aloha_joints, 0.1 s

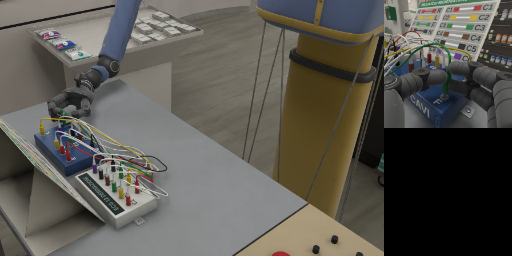R joints 16 66 -68 84 39 27 158, 733 -502 81, 84 53 -3, 53 -84 1, 1, tips 0 -13 159, 15 10 161, -15 11 160. Torso joints 928. Base. Camera 1382 607 836, -64 -55 -54, -67 75 3
[0.287, 1.156, -1.184, 1.474, 0.686, 0.465, 2.750, 0.01, 0.000, -0.013, 0.159, 0.015, 0.010, 0.161, -0.015, 0.011, 0.160, 0.928, 0.000, 0.000, 0.000]

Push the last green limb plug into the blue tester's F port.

[0.277, 1.153, -1.190, 1.469, 0.705, 0.470, 2.709, 0.00, 0.000, 0.005, 0.147, 0.015, -0.005, 0.151, -0.015, -0.005, 0.151, 0.927, 0.000, 0.000, 0.000]
